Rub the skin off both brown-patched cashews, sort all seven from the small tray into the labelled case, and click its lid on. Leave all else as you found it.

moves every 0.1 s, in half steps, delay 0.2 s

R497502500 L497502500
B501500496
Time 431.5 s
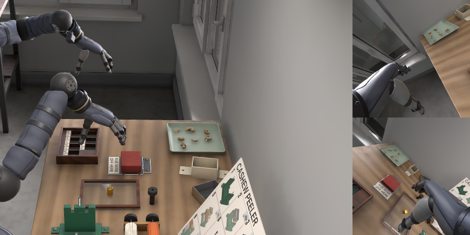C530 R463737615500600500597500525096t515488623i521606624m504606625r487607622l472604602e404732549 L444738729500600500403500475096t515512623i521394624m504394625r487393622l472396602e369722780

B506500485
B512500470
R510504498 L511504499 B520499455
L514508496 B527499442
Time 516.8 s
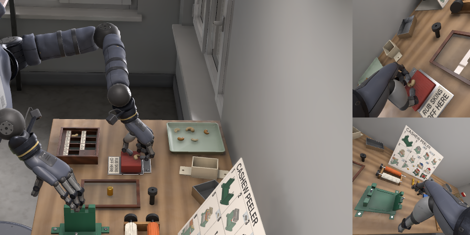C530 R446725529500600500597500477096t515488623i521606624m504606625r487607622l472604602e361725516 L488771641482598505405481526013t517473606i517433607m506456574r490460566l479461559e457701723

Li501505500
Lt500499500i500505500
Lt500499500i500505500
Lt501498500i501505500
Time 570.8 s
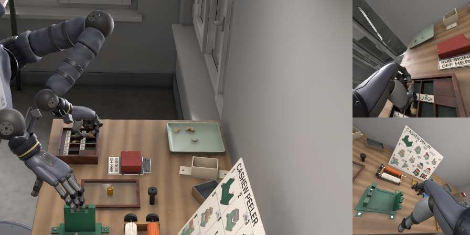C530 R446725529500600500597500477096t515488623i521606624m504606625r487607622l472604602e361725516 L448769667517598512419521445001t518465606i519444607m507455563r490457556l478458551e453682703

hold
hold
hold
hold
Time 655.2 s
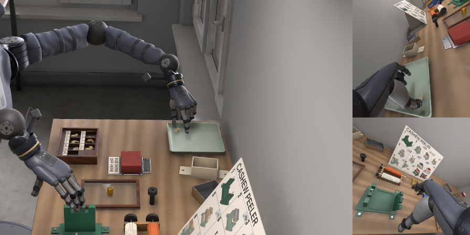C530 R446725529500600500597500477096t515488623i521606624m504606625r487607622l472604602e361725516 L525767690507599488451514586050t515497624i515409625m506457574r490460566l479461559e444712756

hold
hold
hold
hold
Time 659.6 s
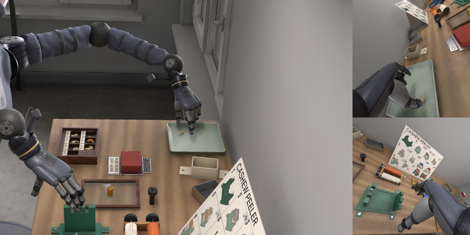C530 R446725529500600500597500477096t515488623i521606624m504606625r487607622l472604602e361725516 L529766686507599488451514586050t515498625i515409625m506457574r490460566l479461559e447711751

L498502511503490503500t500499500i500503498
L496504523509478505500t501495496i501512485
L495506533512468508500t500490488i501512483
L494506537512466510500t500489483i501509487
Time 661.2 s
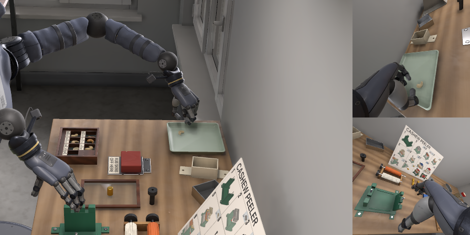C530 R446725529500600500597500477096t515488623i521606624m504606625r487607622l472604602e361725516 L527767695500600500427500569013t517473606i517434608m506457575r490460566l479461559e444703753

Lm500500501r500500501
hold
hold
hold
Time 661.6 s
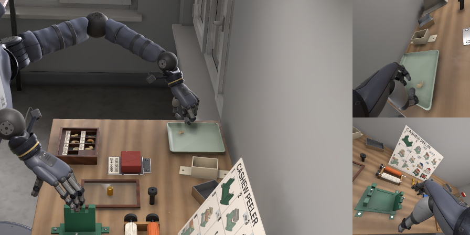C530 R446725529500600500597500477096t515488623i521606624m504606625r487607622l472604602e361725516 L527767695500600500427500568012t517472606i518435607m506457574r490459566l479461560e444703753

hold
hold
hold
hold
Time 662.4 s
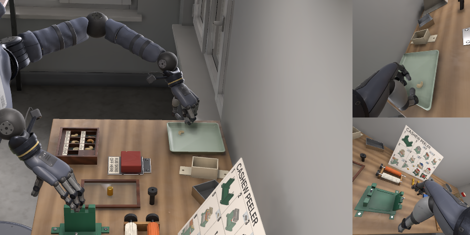C530 R446725529500600500597500477096t515488623i521606624m504606625r487607622l472604602e361725516 L527767695500600500427500568012t517472606i518434607m506457574r490459566l479461560e444703753

hold
hold
hold
hold
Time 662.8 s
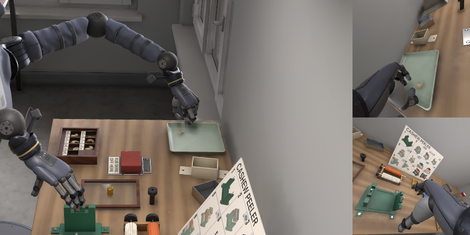C530 R446725529500600500597500477096t515488623i521606624m504606625r487607622l472604602e361725516 L527767695500600500427500568012t517472606i518434607m506457574r490459566l479461560e444703753

hold
hold
hold
hold
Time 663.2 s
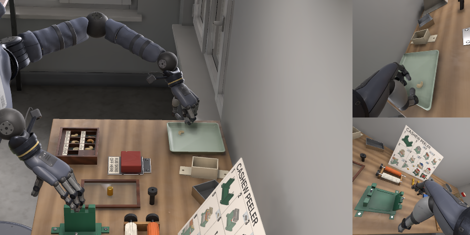C530 R446725529500600500597500477096t515488623i521606624m504606625r487607622l472604602e361725516 L527767695500600500427500568012t517472606i518434607m506457574r490459566l479461560e444703753

hold
hold
hold
hold
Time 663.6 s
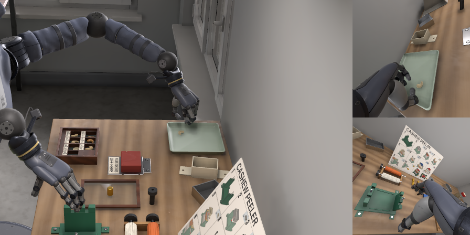C530 R446725529500600500597500477096t515488623i521606624m504606625r487607622l472604602e361725516 L527767695500600500427500568012t517472606i518434607m506457574r490459566l479461560e444703753

hold
hold
hold
hold
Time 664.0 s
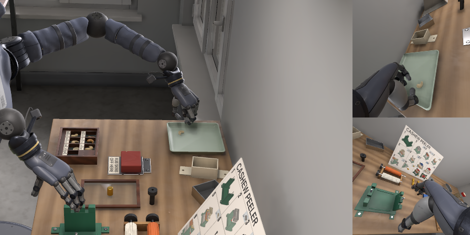C530 R446725529500600500597500477096t515488623i521606624m504606625r487607622l472604602e361725516 L527767695500600500427500568012t517472606i518434607m506457574r490459566l479461560e444703753

hold
hold
hold
L495520493500504500500
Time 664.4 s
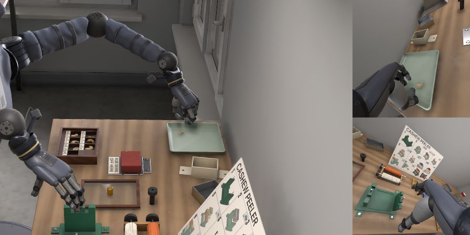C530 R446725529500600500597500477096t515488623i521606624m504606625r487607622l472604602e361725516 L527767695500600500427500568012t517472606i518434607m506457574r490459566l479461560e444703753

L492540488
L494544489500504500500
L498536493
L497530497
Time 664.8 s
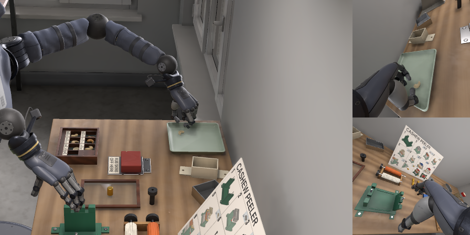C530 R446725529500600500597500477096t515488623i521606624m504606625r487607622l472604602e361725516 L526771694500600500428500570012t517472606i518434607m506457574r490459566l479461560e445705753

L498526499
L500514500
hold
L499500502
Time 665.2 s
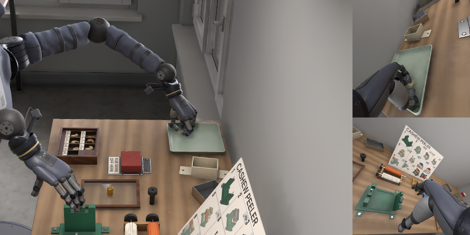C530 R446725529500600500597500477096t515488623i521606624m504606625r487607622l472604602e361725516 L526778693500600500429500570012t517472606i518434607m506457574r490459566l479461560e446708752

Li500499501
hold
hold
hold
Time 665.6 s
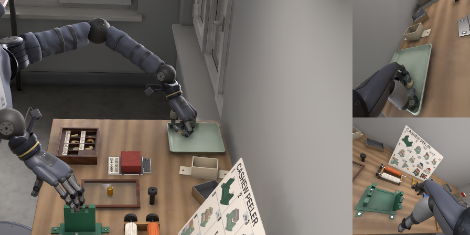C530 R446725529500600500597500477096t515488623i521606624m504606625r487607622l472604602e361725516 L526779693500600500429500570012t517472606i518434607m506457574r490459566l479461560e446708752

hold
Lt500495500i500505500
hold
Li500505500
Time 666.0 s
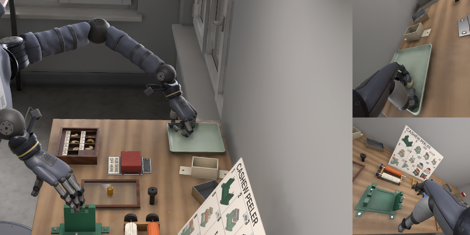C530 R446725529500600500597500477096t515488623i521606624m504606625r487607622l472604602e361725516 L526779693500600500429501570012t517472606i518434608m506457574r490459566l479461560e446708753

Lt500498500i500505500
Li500505500
Lt500498500i500505500
Lt500497500i500502500
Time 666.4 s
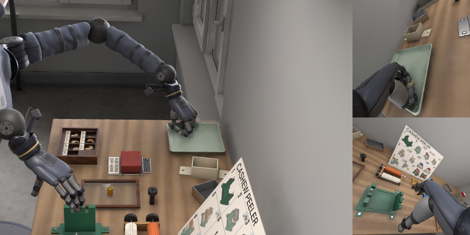C530 R446725529500600500597500477096t515488623i521606624m504606625r487607622l472604602e361725516 L526779693500600500429501570004t517467606i518440608m506457574r490459566l479461560e446708752

L500502500t500500499i500501499r500500499l500500499
Lt501500499i501502499m500500498r500500497l501500498
Lt501499499i501503499m500500497l501500497
Lm500500497r500500497
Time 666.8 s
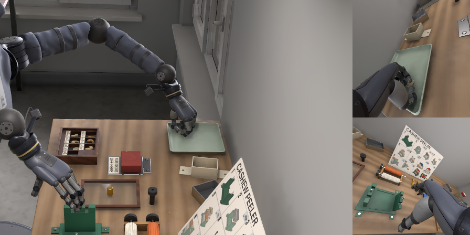C530 R446725529500600500597500477096t515488623i521606624m504606625r487607622l472604602e361725516 L526779693500600500429501570002t517466606i518442608m506457574r490459566l478461560e446708752

Lm500500497r500500497l500499498
Li500502499
Lm500499498r500499498l500499498
hold
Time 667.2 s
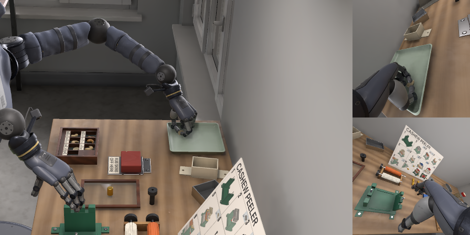C530 R446725529500600500597500477096t515488623i521606624m504606625r487607622l472604602e361725516 L526779693500600500429501570001t518466606i519443608m506457570r490460562l479460556e446708752

hold
hold
hold
hold
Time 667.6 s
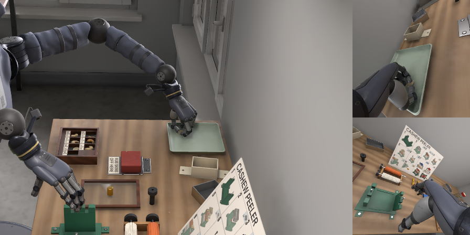C530 R446725529500600500597500477096t515488623i521606624m504606625r487607622l472604602e361725516 L526779693500600500429500570002t518466606i519443608m506456569r490459561l479460555e446708752

hold
hold
hold
hold
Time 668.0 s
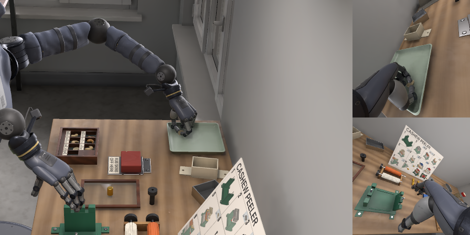C530 R446725529500600500597500477096t515488623i521606624m504606625r487607622l472604602e361725516 L526779693500600500429500570002t518466606i519443608m506456569r490459561l479460555e446708752

hold
hold
hold
hold
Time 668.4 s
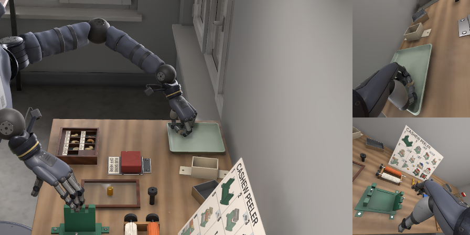C530 R446725529500600500597500477096t515488623i521606624m504606625r487607622l472604602e361725516 L526779693500600500429500570002t518466606i519443608m506456569r490459561l479460555e446708752

hold
hold
hold
hold
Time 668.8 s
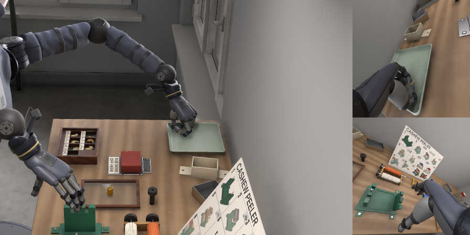C530 R446725529500600500597500477096t515488623i521606624m504606625r487607622l472604602e361725516 L526779693500600500429500570002t518466606i519443608m506456569r490459561l479460555e446708752

hold
hold
hold
hold
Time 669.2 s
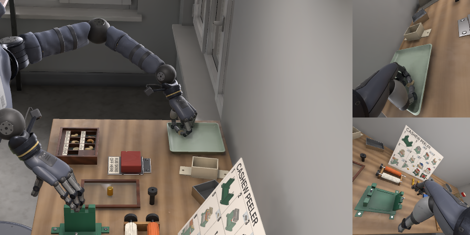C530 R446725529500600500597500477096t515488623i521606624m504606625r487607622l472604602e361725516 L526779693500600500429500570002t518466606i519443608m506456569r490459561l479460555e446708752

hold
hold
hold
hold
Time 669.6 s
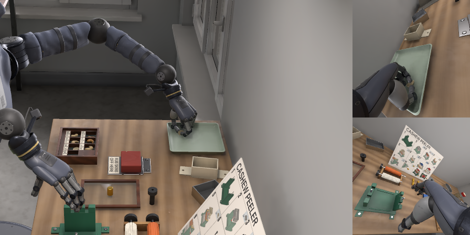C530 R446725529500600500597500477096t515488623i521606624m504606625r487607622l472604602e361725516 L526779693500600500429500570002t518466606i519443608m506456569r490459561l479460555e446708752

hold
hold
hold
hold
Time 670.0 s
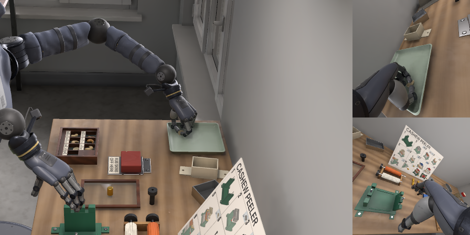C530 R446725529500600500597500477096t515488623i521606624m504606625r487607622l472604602e361725516 L526779693500600500429500570002t518466606i519443608m506456569r490459561l479460555e446708752

hold
hold
hold
hold
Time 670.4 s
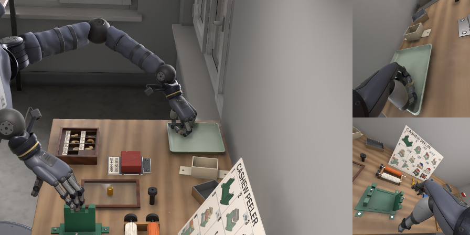C530 R446725529500600500597500477096t515488623i521606624m504606625r487607622l472604602e361725516 L526779693500600500429500570002t518466606i519443608m506456569r490459561l479460555e446708752

hold
hold
hold
hold
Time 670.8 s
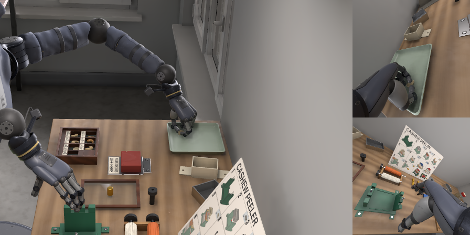C530 R446725529500600500597500477096t515488623i521606624m504606625r487607622l472604602e361725516 L526779693500600500429500570002t518466606i519443608m506456569r490459561l479460555e446708752

hold
hold
hold
hold
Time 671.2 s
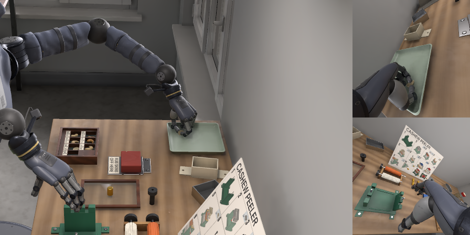C530 R446725529500600500597500477096t515488623i521606624m504606625r487607622l472604602e361725516 L526779693500600500429500570002t518466606i519443608m506456569r490459561l479460555e446708752

hold
hold
hold
hold
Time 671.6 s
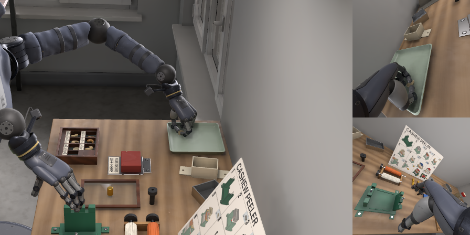C530 R446725529500600500597500477096t515488623i521606624m504606625r487607622l472604602e361725516 L526779693500600500429500570002t518466606i519443608m506456569r490459561l479460555e446708752

hold
hold
hold
hold
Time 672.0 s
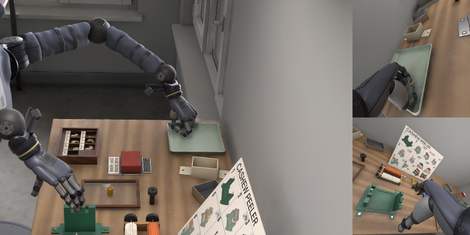C530 R446725529500600500597500477096t515488623i521606624m504606625r487607622l472604602e361725516 L526779693500600500429500570002t518466606i519443608m506456569r490459561l479460555e446708752

hold
hold
hold
hold
